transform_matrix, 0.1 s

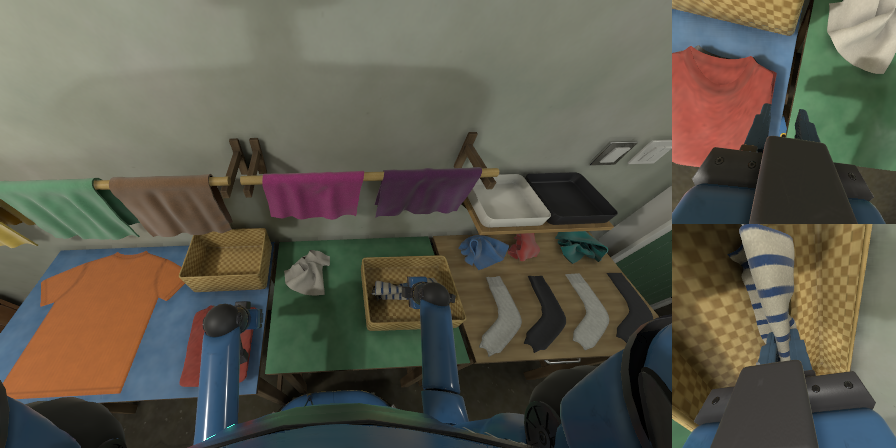R 473 -276 838, 49 0 -87, 87 -3 49, 19. L 379 233 897, 34 -1 -94, 0 -100 1, 37. Base. Head -3 52. Camera 106 -4 1684, 62 -3 -78, -5 -100 0
right matrix: 0.022 0.873 0.487 0.473 1.000 -0.027 0.002 -0.276 0.015 0.486 -0.874 0.838; gripper: 0.019
left matrix: 0.940 0.000 0.340 0.379 0.002 -1.000 -0.005 0.233 0.340 0.006 -0.940 0.897; gripper: 0.037
base: 0.000 0.000 0.000
head: -0.053 0.900

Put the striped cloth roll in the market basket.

right matrix: 0.023 0.890 0.455 0.467 1.000 -0.023 -0.004 -0.276 0.007 0.455 -0.890 0.835; gripper: 0.013
left matrix: 0.940 0.000 0.340 0.379 0.002 -1.000 -0.006 0.233 0.340 0.006 -0.940 0.897
